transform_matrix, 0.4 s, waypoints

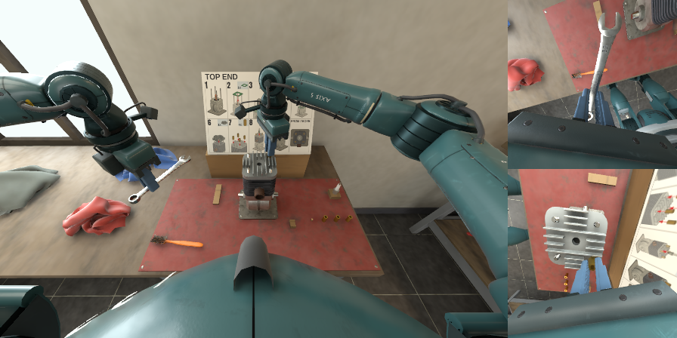R 521 -50 254, 1 0 -100, 94 34 0, 12. L 356 238 291, 0 0 -100, -50 -86 0, 12. Base. Head 0 46. Camera 110 0 593, 70 0 -72, 0 -100 0
right matrix: -0.344 0.939 0.006 0.521 0.939 0.344 -0.002 -0.050 -0.004 0.004 -1.000 0.254; gripper: 0.012
left matrix: 0.865 -0.502 0.003 0.356 -0.502 -0.865 -0.005 0.238 0.005 0.003 -1.000 0.291; gripper: 0.012
base: 0.000 0.000 0.000
head: -0.001 0.801

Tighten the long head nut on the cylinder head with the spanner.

right matrix: 0.239 0.971 0.004 0.521 0.971 -0.239 0.004 -0.051 0.005 0.003 -1.000 0.253; gripper: 0.000
left matrix: 0.865 -0.502 0.004 0.356 -0.502 -0.865 -0.005 0.238 0.006 0.003 -1.000 0.291; gripper: 0.000
